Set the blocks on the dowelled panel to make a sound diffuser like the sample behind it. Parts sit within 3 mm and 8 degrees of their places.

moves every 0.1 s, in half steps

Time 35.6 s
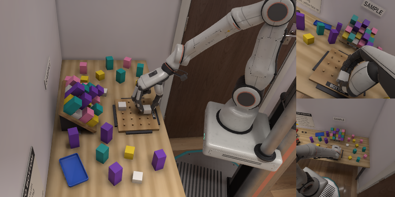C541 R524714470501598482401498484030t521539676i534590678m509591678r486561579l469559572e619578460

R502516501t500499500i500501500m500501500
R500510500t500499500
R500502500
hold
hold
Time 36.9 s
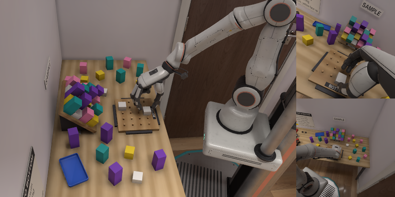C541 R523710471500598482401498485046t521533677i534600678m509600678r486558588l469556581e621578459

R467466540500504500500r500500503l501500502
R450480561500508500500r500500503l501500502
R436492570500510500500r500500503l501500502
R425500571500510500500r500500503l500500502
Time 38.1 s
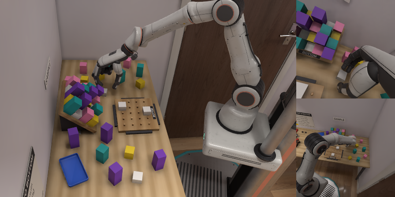C541 R472711502498598482400499505046t521533676i534600678m509600678r486557594l469555585e584591478

R463516501502504506500
R485508498
hold
R502498499
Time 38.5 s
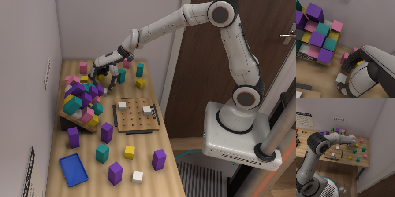C541 R469713502496598483400497506046t521533676i534600678m509600678r486557594l469555585e581593479

hold
R500504500
R500514500
R500524500
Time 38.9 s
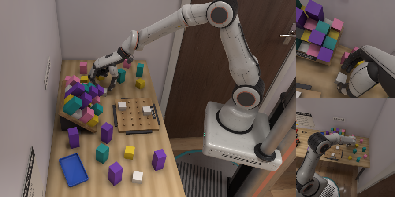C541 R469716502496598483400497506046t521533676i534600678m509600678r486557594l469555585e580594480

R500526500
R500522500t500504500i500496500m500496500
R502512499t500505500i500494500m500495500
R502504499m500495500
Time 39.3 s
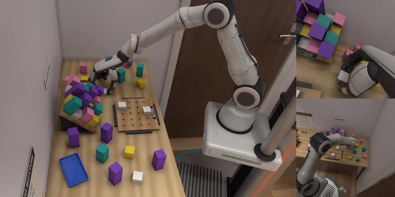C541 R468720502496598483400497506038t521536676i534596678m509596678r486557594l469555585e578596481

R502502499t500504500i500494500m500495500
Rt500504500i500494500m500495500
Rt500499500i500494500m500495500
R502498499t500508498i499496498m500496498r500500499l501500499
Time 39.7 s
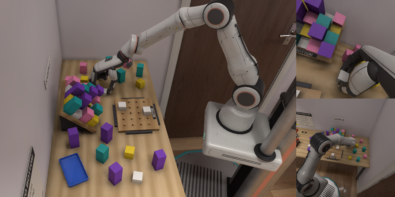C541 R468720502496598483400497506033t521536677i534591679m509591678r486557594l469555585e578596481

Rt502521494i498491497m499492496r500500496l501501496
Rt503534489i497487495m499488494
Rt503534489i498485495m499486494r500500496l501501496
Ri498484495r500500496l501501496
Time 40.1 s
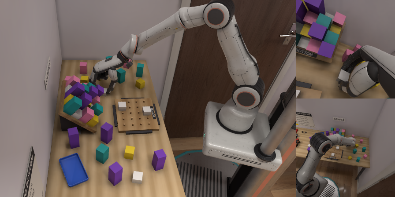C541 R468720502496598483400497506030t521540676i534591678m509591677r486557589l470556580e578596481

Rr499500496
R504496499r499501496l500501497
Rr500501496l500501497
R502498499
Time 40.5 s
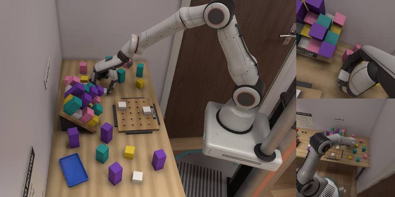C541 R469720502496598483400497506030t521540676i534591678m509591677r486558584l470558576e578595481

Rr500501496l500501497
hold
R502496499
R502492499r499502498l500501499
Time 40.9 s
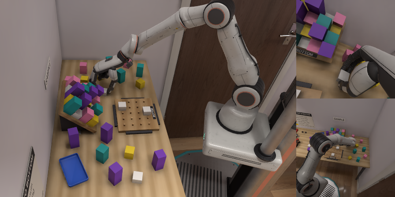C541 R469720502496598483400497506030t521540676i534591678m509591677r486559581l469559573e578596481

R506478498
R512460497
R532452490500498500500
R559454479499494498500
